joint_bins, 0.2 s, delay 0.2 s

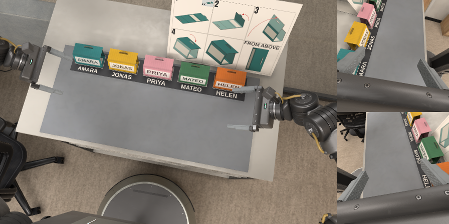R joints 97 62 -99 100 -43 42 -123, 520 -262 980, 1 82 -57, 100 -2 0, 110. L joints 102 59 -107 89 -47 50 -133, 543 305 973, -1 -80 -60, -100 2 -1, 110. Torso joints 660. Base. Camera 269 -106 1879, 22 5 -97, 17 -99 -1

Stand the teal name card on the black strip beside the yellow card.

128 128 128 129 128 128 128 255 127 130 129 130 129 128 129 255 128 128 128 128
